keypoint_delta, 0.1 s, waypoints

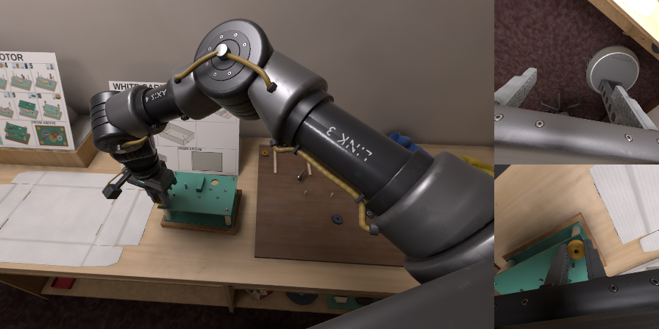R -228 530 349, 0 100 0, -93 0 37, 22. L -510 341 23, 0 100 0, 96 0 29, 110. Base. Head -17 48. Camera 652, 0 75 67, 100 0 0

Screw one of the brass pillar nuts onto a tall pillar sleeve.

R500502500479501509520501492 L500500500 B500500500 E496501
